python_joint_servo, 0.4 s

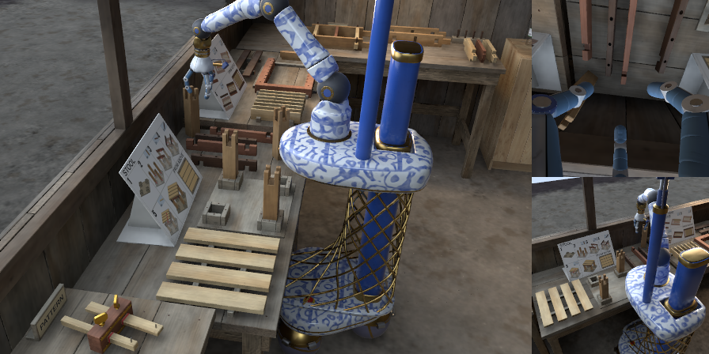R joints 21 39 1 80 -1 58 -86, 578 -194 1004, 5 -3 -100, 40 92 -1, 77, tips 0 -47 146, 40 23 146, -40 23 146. Torso joints 580. Base. Camera 37 1700 1816, 12 -84 -53, -99 -16 3
arm.servo_j([0.363, 0.676, 0.016, 1.401, -0.025, 1.012, -1.497])
arm.gripper.move(0.077)
arm.move_thumb(0.000, -0.047, 0.146)
arm.move_index(0.040, 0.023, 0.146)
arm.move_middle(-0.040, 0.023, 0.146)
torso.move(0.580)
base.move(0.000, 0.000, 0.000)

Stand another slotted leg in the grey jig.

arm.servo_j([0.434, 0.942, -0.013, 0.914, -0.005, 1.191, -1.467])
arm.gripper.move(0.078)
arm.move_index(0.041, 0.024, 0.146)
arm.move_middle(-0.041, 0.023, 0.146)
